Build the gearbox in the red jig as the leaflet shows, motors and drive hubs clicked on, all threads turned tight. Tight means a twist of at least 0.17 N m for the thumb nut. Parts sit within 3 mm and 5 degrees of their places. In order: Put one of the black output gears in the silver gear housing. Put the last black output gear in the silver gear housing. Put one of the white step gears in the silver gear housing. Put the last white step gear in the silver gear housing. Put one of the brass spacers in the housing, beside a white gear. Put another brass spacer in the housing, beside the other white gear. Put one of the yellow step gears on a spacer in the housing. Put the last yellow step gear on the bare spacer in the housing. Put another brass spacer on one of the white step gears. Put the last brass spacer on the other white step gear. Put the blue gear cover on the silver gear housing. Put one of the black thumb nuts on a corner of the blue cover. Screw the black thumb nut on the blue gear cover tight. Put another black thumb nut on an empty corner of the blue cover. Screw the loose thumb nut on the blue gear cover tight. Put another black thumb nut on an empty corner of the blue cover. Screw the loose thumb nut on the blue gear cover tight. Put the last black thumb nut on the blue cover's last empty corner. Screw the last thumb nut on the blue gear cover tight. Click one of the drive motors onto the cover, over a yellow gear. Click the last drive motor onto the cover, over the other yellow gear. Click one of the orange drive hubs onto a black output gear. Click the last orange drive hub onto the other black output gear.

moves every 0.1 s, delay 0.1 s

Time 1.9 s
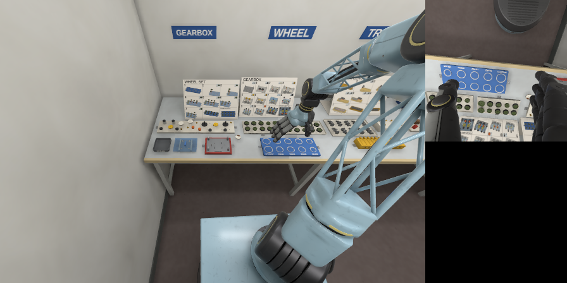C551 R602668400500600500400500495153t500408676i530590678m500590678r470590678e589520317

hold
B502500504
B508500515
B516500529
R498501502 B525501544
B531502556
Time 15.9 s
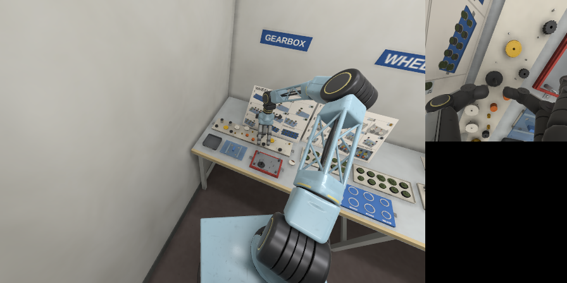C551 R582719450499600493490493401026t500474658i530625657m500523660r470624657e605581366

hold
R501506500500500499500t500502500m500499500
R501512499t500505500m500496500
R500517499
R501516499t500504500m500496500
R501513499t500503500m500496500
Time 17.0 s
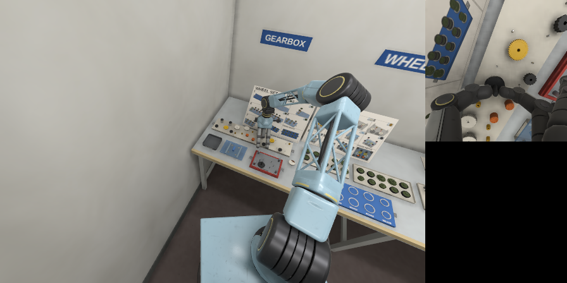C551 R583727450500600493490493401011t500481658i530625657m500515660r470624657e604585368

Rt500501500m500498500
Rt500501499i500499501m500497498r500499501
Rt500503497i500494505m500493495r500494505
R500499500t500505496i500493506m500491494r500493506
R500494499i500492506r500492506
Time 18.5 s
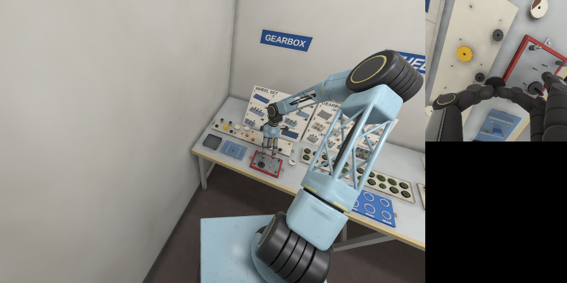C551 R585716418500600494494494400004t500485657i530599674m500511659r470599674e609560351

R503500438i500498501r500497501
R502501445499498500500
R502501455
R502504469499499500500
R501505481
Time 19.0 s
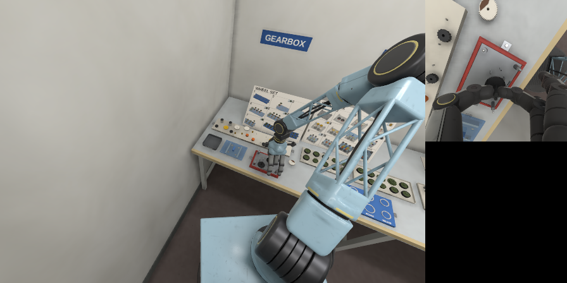C551 R586716389500600494498494400004t500485657i530595676m500511659r470595676e609548340

R501506491499499500500
R500504498
R500503500
hold
hold
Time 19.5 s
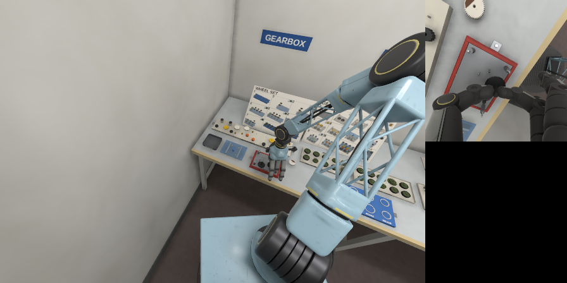C551 R586719384500600494499494400004t500485657i530594676m500511659r470594676e609547340

hold
R500503501
R500507502500500501500
R500511502
R500512501e504510507
R500512500e501509508
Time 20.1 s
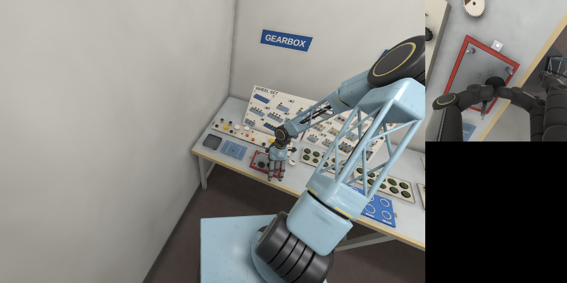C551 R586721385499600493499493400004t500485657i530594676m500511659r470594676e610550342

R500511500e500508507
R500509499e499506506
R500506500e499504504
Re499502503
hold
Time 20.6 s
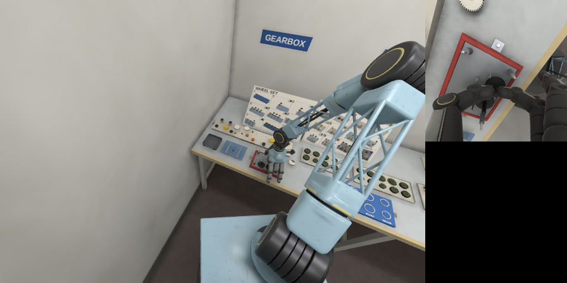C551 R586726385499600493499493400004t500485657i530594676m500511659r470594676e610553345

hold
hold
R500501500t500503499m500494498
Rt500501499m500498499
Rt500499500m500501500
hold
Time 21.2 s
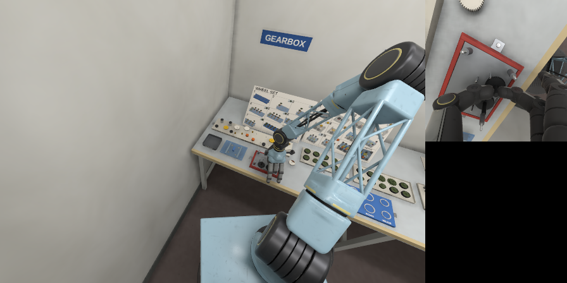C551 R586727385500600494499494400004t500485657i530594676m500512659r470594676e610554345

Rt500499500
Rt500499500m500500499
R500495500t500497500m500503500
R500489500t500492501i500510495m500508500r500510495
R499482502t500489501i500517491m500513501r500517491
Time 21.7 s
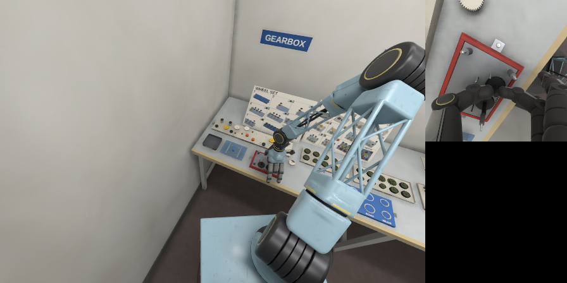C551 R586726385499600493499493400008t500483657i530594676m500514659r470594676e610553345

R497480506t500487502i500517491m500513501r500517491
R491483518500501500500t500488501i500516490m500512501r500516490
R484489531t500488502i500514489m500511501r500514489
R477496544500501500500t500490503i500511491m500509503r500511491
R474499551500501500500i500508494m500506503r500508494
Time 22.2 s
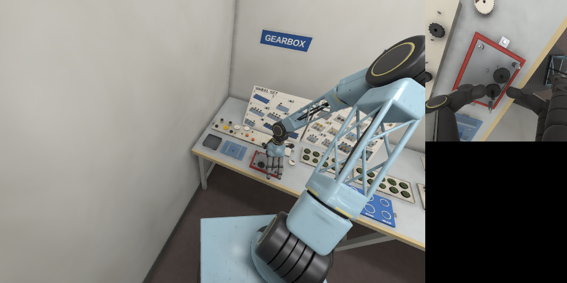C551 R583718392500600494498494400040t500468659i530616664m500531660r470616664e609550343

R473500555500502500500
R472500556501502500500
R471501555
R471501555501501500500
R472500555501502500500
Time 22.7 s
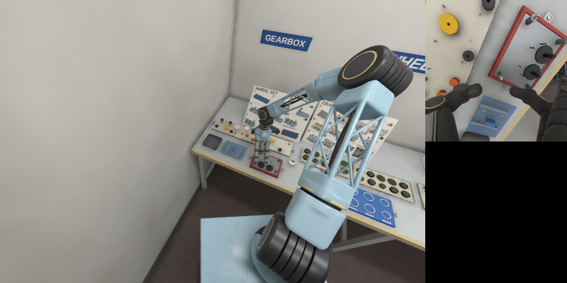C551 R569718419499600494496494400053t500461662i530624657m500537663r470624657e602561356

R472500555502502499500
R472500555
R472500555502501500500
R473501555501502500500
R474501553
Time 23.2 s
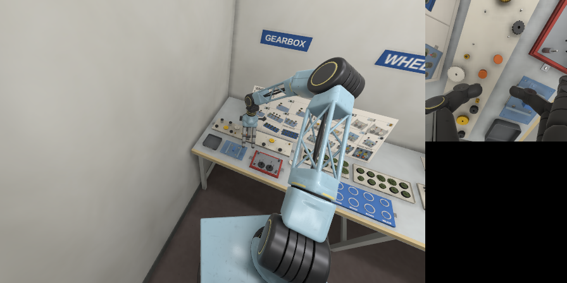C551 R555718447499600494493494400053t500461662i530624657m500537663r470624657e591575370

R475504547502501500500
R480507538502501500500
R488510525
R494511514
R498509505
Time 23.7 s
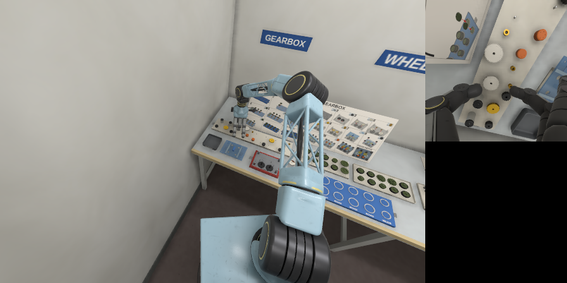C551 R544720468499600494491494401053t500461662i530624657m500537663r470624657e579591381

R500505501
hold
hold
R500500500
hold
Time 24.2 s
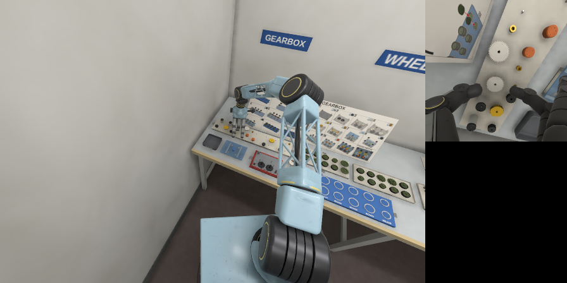C551 R543723470499600496491496401053t500461662i530624657m500537663r470624657e578593382

R500501500t500502497m500498497
R500506499501501499500t500506496m500495496
R500511499m500495497
R499514499m500496499
R500515500m500495500
R500512500m500495500
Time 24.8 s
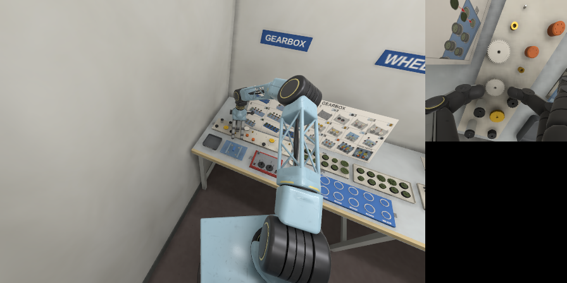C551 R543727470500600496490496401042t500466657i530624657m500531660r470624657e577595382

R500507500t500501501m500495500
Rt500504501m500495500
Rt500501500m500499500
Rt500503499i500498502m500498499r500498502
Ri500494505m500496498r500494505
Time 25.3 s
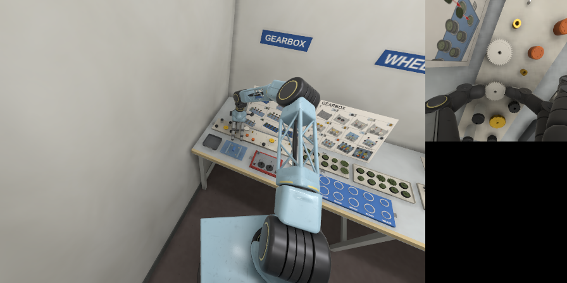C551 R543730470500600496490496401037t500467658i530624657m500527660r470624657e577597383

Rt500503499i500493506r500493506
Ri500493506r500493506
R500494500i500493506r500493505e503499499
R500487499i500495504
R503476493500501500500t500503499i500498502r500497502
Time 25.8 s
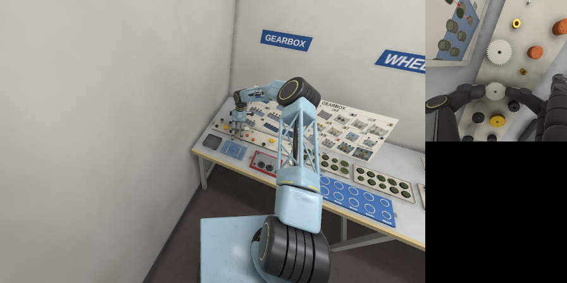C551 R543728470500600496490496401036t500468658i530615665m500527660r470615665e577597383

R506470485500502500500r500495503
R513474471500504500500r500494504
R518484457500506500500
R523493446499507500500i500501499r500496502
R524497442499508500500
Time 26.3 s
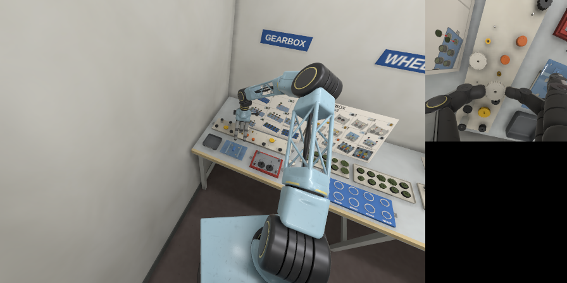C551 R548718456500600498483498401036t500468658i530612667m500527660r470608670e583581375

R524499440499508501500
R524500440499508501500
R525499440499508500500
R524499440498508500500
R524500440498508500500
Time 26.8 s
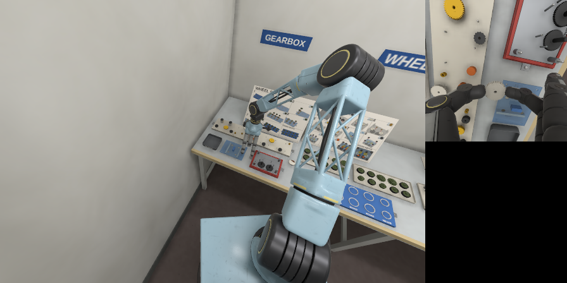C551 R561717426500600498469498405036t500468658i530610669m500527660r470606670e592561362

R525500441499508500500
R522502447499507500500
R517504456499506500500
R511508471499504500500
R507510484499502500500
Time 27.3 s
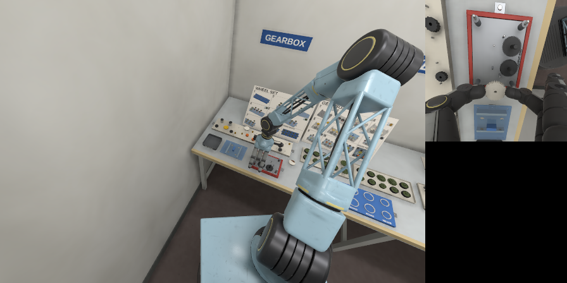C551 R571719400499600497458497410036t500468658i530610669m500527660r470606670e595549351

R503509494
R502506498
R500503500
hold
hold
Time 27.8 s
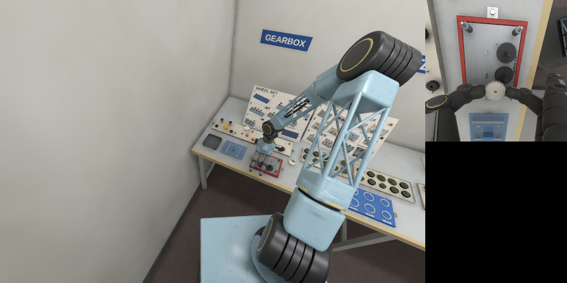C551 R573722397499600497457496410036t500468658i530610669m500527660r470606670e595550352

hold
R501503500
R501506500
R501509500
R500510501
R500510500
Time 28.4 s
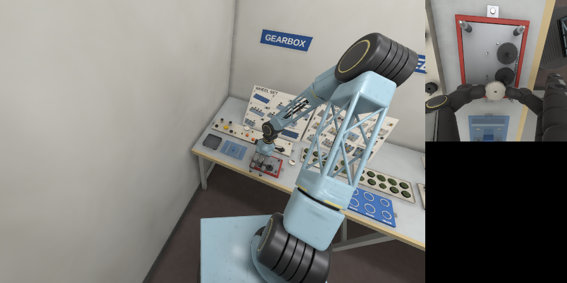C551 R573724397499600497457496410036t500468658i530610669m500527660r470606670e595552353

R500509500
R500507500
R500505500
hold
hold
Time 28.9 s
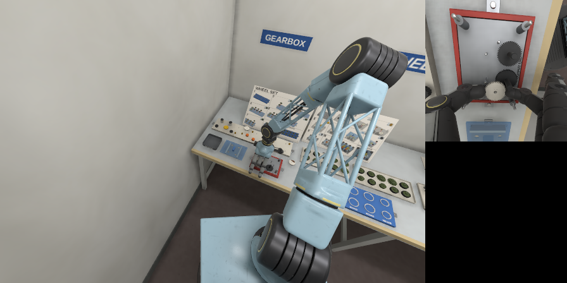C551 R573728397499600497457496410036t500468658i530610669m500527660r470606670e595555356

hold
Rt500501500i500502498m500498500
R500501500t500501500i500501500m500499500
Rt500499500i500501500m500501500
hold
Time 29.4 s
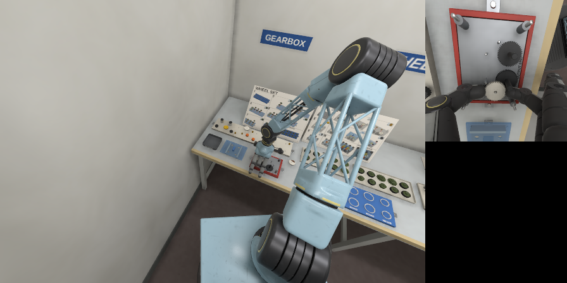C551 R573729397499600497457496410036t500468658i530608670m500527660r470606670e595555356

Rt500498500m500501500
R500499500t500498500m500501500
R500495500t500497500m500503500
R500490500t500498500i500504497r500504497
R500487500t500499500i500508494r500511493
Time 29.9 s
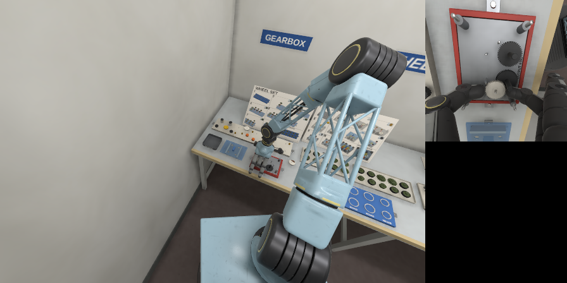C551 R573729397499600497457496410039t500466658i530609670m500529660r470606670e595555356

R500487499i500511492r500514490
R500491499500500501500t500501500i500508494r500513491
R500495500i500505496r500509493
Ri500506494
Ri500506494r500503498
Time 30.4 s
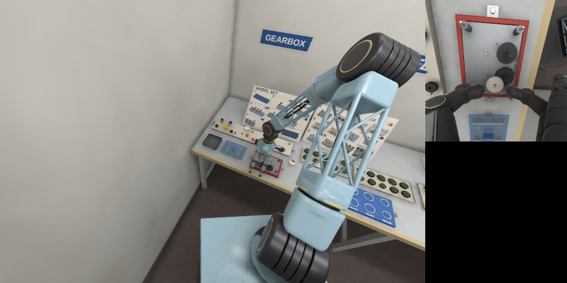C551 R573723397498600497457496410043t500466658i530618663m500531660r470622659e596551352

Ri500506494
hold
R500499500500501500500t500499500m500501499
R500494501500503500500t500496503m500505502r500502498
R499490503500508500500t500495504i500501500m500505504r500502498
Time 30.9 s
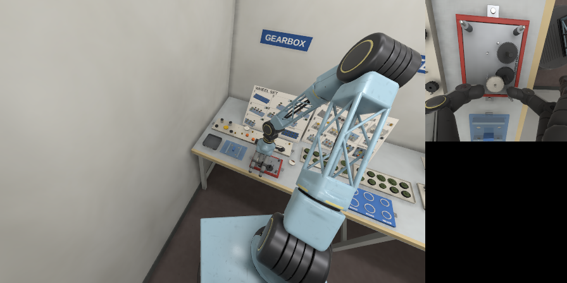C551 R573723397498600497456496410043t500466658i530624657m500532660r470623659e596551352

R499489509500519500500
R498492515500531500500m500502502
R497496519500538500500r500503497
R496498520500540500500
R497499519499540499500
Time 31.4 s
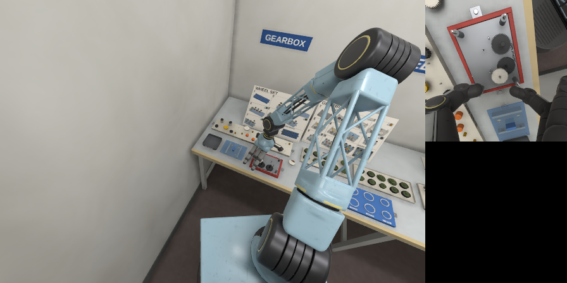C551 R572719402497600498430496429052t500461662i530625656m500537664r470623659e592548352

R498500520500540499500
R497500520500540500500
R497500519500540500500
R497500519500539500500
R496500519500539499500
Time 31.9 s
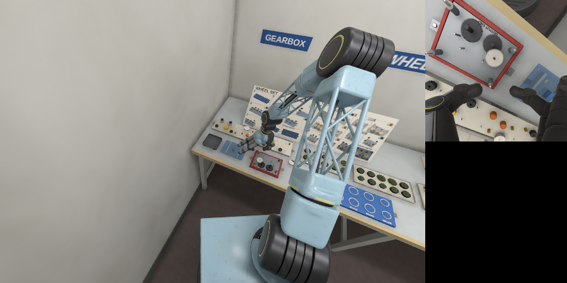C551 R571719413496600500400496501053t500461662i530625657m500537664r470623659e582549357

R497500520500540499500
R497500519500540499500
R497500519501540500500
R497500519501540500500
R497499520500540499500
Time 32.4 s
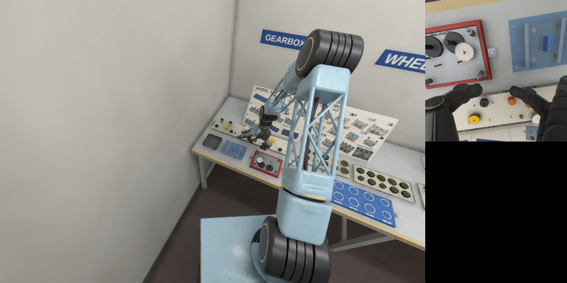C551 R569719423497600502426496567053t500461662i530625657m500537664r470623659e569551362

R496500520500539499500
R496500520500539499500
R497500519501540500500
R497500519501540500500
R497499519500540499500
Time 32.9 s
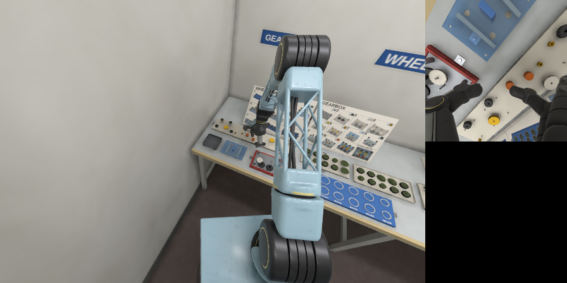C551 R567719433499600503489496599053t500461662i530625657m500537664r470623659e555554367

R496499520500540499500
R496500520500540499500
R497500520501540499500
R497500520501540499500
R496500520501540499500
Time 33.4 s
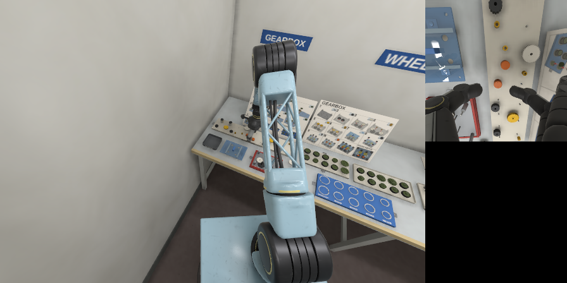C551 R566718443502600503558497581053t500461662i530625657m500537664r470623659e539561372

R496501519500539500500
R497500519500539500500
R498500519500540500500
R497500520500540499500
R496501520500540499500
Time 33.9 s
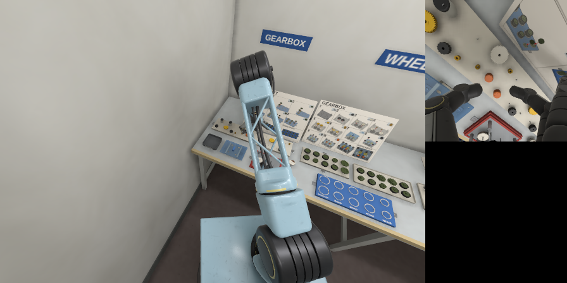C551 R564718453503600500597497523053t500461662i530625657m500537664r470623659e526571376

R496501520501540499500
R498500520501540499500
R497501519501539500500
R497504518500537500500
R498507514500528500500e493524506
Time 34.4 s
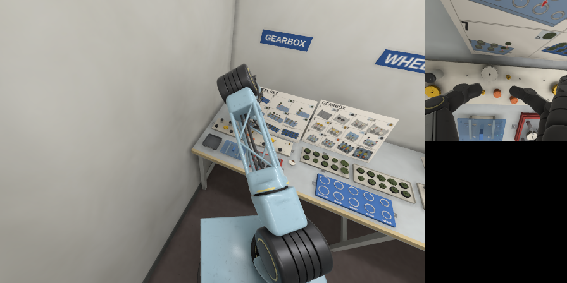C551 R562719463503600498588496453053t500461662i530625657m500537664r470623659e519584379

R499509509500518500500
R499508504501508500500
R501505501501503500500
hold
R500501500
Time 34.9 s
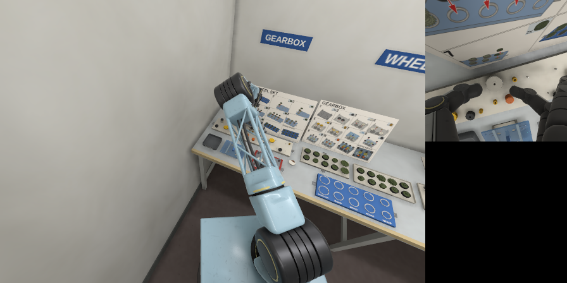C551 R561722468503600497570496428053t500461662i530625657m500537664r470623659e517592382

hold
R500500500
R500500500t500502497m500499497r500502498
R500505500t500505496m500495496
R499511500
R499515500m500496498
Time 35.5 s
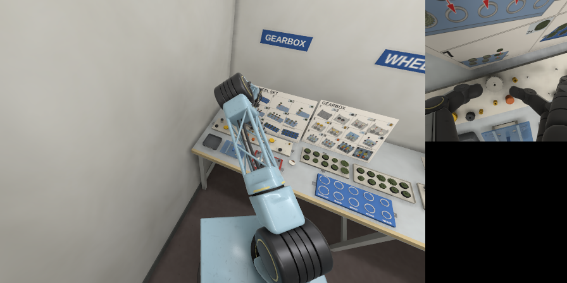C551 R562723468503600497570496428049t500463660i530625657m500535662r470622660e517593382

R499515500m500496499
R499512500t500501500m500495500
R500507500t500501500m500495500
R500503500t500503500m500495500
Rt500506500m500495500
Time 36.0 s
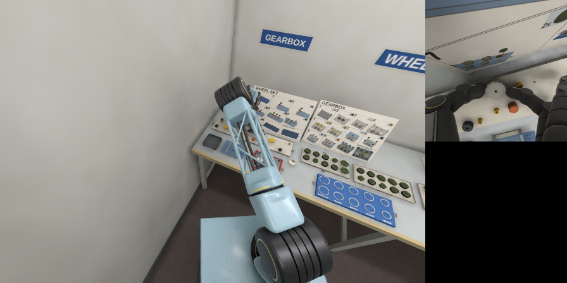C551 R561729468503600497570496429039t500466657i530625657m500528660r470622660e517597383

Rm500495500
R500500499t500501500i500499501m500498499
Rt500501499i500496504m500496498r500499501
R500500499i500493506r500496503
R500494500t500503499i500492506m500495498r500495504
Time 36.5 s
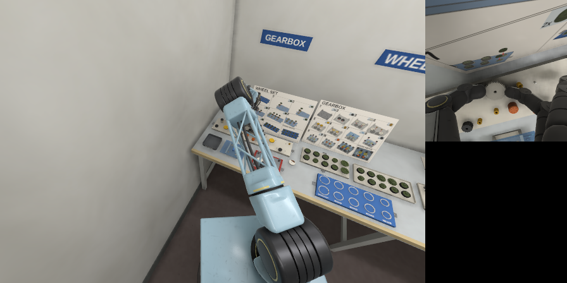C551 R561730468503600497570496429035t500468658i530624658m500526660r470621660e517597383

R501486499500499499500i500494505r500495504
R504477491i500493505r500494504
R507472481500499500500i500493505
R515478464500498500500i500496503
R521488450499497500500i500496503r500495503
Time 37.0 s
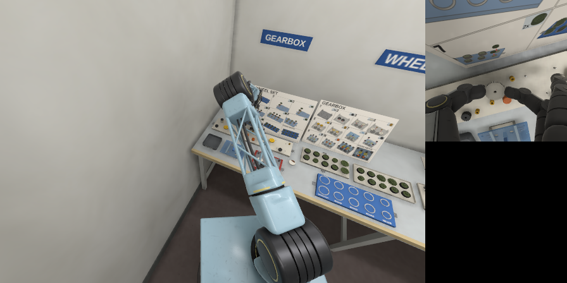C551 R563722464503600497571496429034t500468658i530613667m500526660r470612667e516589380

R524497441499496500500i500497502r500494504e503464486
R525498439499496500500i500498501e507466487
R526499438499496500500e511467487
R526499438499497500500i500499500
R526500438499497500500i500498501r500499500
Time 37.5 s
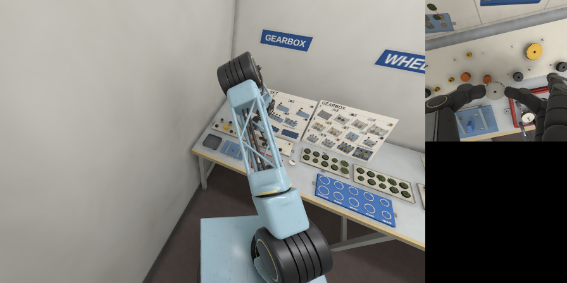C551 R574719435503600498575496434034t500468658i530609669m500526660r470606671e519569373

R525499438499496500500i500497502
R525499438499496500500
R525500439499497500500
R523501444499497500500
R520502452499497500500
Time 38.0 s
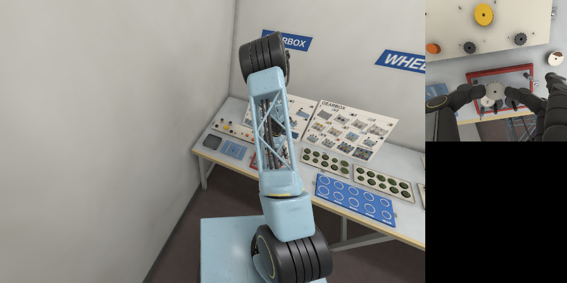C551 R587719404503600498579497439034t500468658i530606671m500526660r470605671e534554367

R514503466
R508505479499499500500
R504506490
R502505496
hold
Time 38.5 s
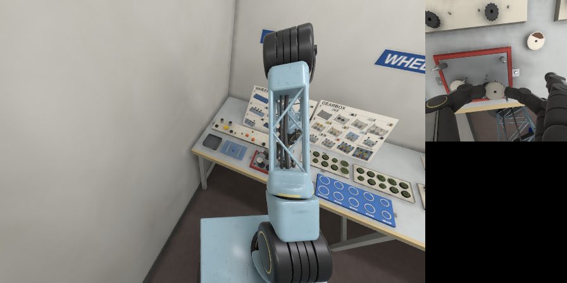C551 R594721388503600498581496442034t500468658i530606671m500526660r470605671e546549364

hold
R499500501
hold
hold
hold
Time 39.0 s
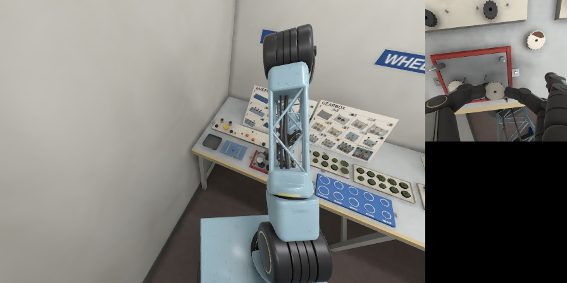C551 R594722388503600497581496442034t500468658i530606671m500526660r470605671e546550364

R500503499
R499506499
R499509499
R499510500
R499510500
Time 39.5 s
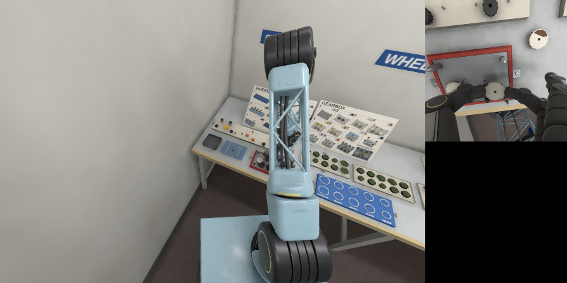C551 R593724388503600497581496442034t500468658i530606671m500526660r470605671e547551365

R500509500
R500507500
R500505500
hold
hold
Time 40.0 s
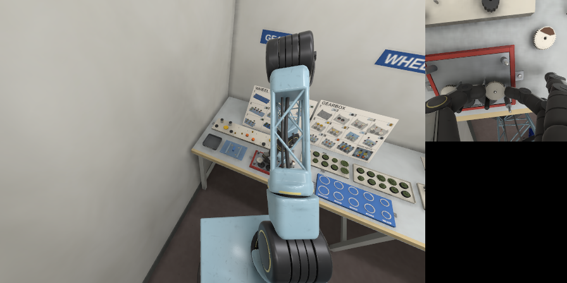C551 R593728388503600497581496442034t500468658i530606671m500526660r470605671e549554367

hold
R500500500t500501500m500498500
R500501500t500499500m500499500
Rm500501500
Rt500499500
Rt500499500m500501500
R500499500t500498500m500501500
